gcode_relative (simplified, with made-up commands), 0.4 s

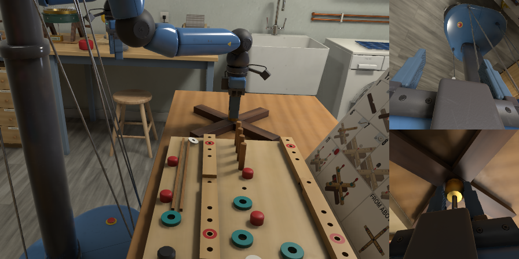R 460 -186 52, 0 0 -100, 42 91 0, 33. L 165 205 176, 0 0 -100, 0 -100 0, 94. Base. Camera -48 -1035 438, 36 83 -42, 92 -39 3

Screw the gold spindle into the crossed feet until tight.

T1 G91 G1 X0.1 Y0.1 Z-1.6 A0.0 B0.0 C-50.7 S0.0
